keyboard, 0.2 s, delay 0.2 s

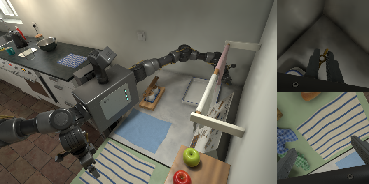R -310 695 339, 0 100 0, -57 0 82, 110. L 611 951 1064, 50 87 0, -1 0 -100, 14. Base. Camera 1026, -10 66 75, 99 14 0

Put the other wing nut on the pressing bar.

L> a37 r5 s7 x4
